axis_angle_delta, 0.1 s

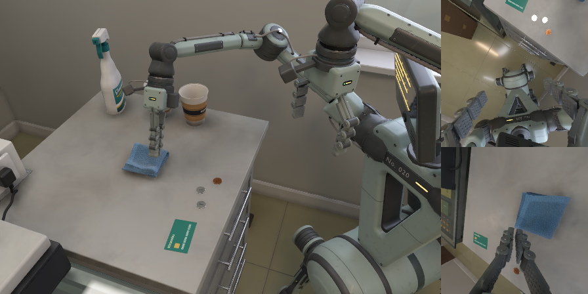R 661 -334 81, 29 34 -89, -58 -68 -45, 5. L 405 -43 256, 0 0 -100, 0 -100 0, 116. Camera 807 368 690, -33 -68 -65, -90 43 0

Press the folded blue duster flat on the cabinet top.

right position: -2.4 1.4 4.3; rotation: 0.05 0.89 0.45 0.2; gripper: 4.6
left position: 0.0 0.0 0.0
